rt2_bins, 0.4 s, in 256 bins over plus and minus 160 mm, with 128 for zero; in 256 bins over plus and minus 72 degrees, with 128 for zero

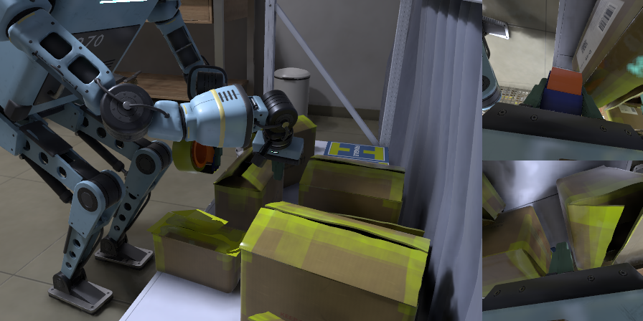R 580 57 463, -9 41 -91, -100 -6 7, 0. L 379 48 468, 14 -44 -89, 99 7 12, 58. Base. Camera 850 -819 899, -36 84 -40, 92 39 0

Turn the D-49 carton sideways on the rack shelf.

0 120 128 102 128 128 128 255 135 130 96 128 128 127 144 128 128 128
